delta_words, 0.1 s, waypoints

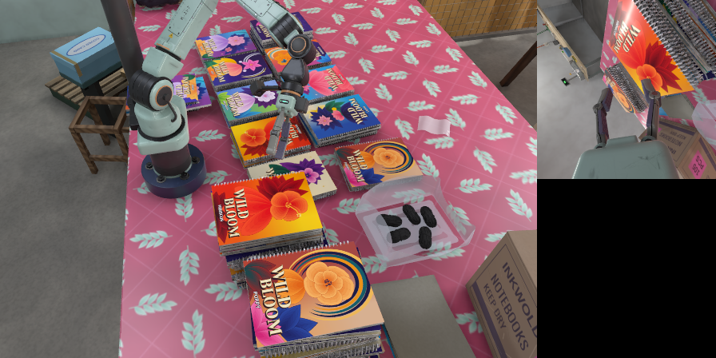R 7 563 554, -26 61 -75, 29 79 54, 46. Camera 847, -1 76 65, 100 2 0

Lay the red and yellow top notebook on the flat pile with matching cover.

R left 7 down 27 near 13 tipnear 2 ccw 16 tipleft 11
